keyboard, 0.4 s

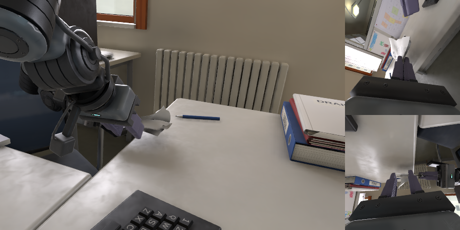R -70 210 455, 29 71 64, -94 8 33, 33. L -99 245 593, 92 9 -37, -20 95 -26, 6. Base. Camera 291, 3 36 93, 100 -7 0

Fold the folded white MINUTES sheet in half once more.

R> d7 r3 w5 k4 e2 l2 x14 L> d25 f4 s8 i13 e1 l4 x6
